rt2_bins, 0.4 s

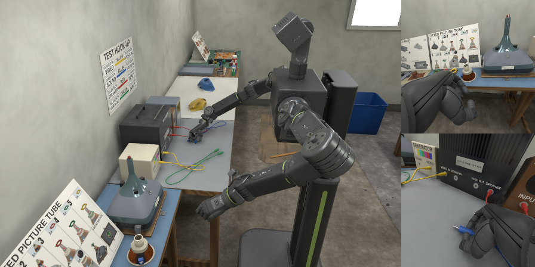R 510 -365 0, -7 46 -88, 99 17 1, 1, tips 15 28 90, 15 47 91, 5 36 55, -8 33 51, -18 33 46. L 353 371 163, 23 -40 -88, -87 -50 0, 8, tips 15 -25 91, 15 -54 92, 5 -36 62, -9 -34 55, -18 -32 50. Base. Camera 258 1160 911, 13 -87 -48, -99 -14 -1

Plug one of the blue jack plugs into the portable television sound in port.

0 130 131 154 138 140 91 255 129 127 129 128 129 129 128 129 127 128 128 127 128 129 127 128 128 128 128 128 128 231 128 128 128 128 128 128 128 128 128 128 128 128 128 128 128 128 128 128
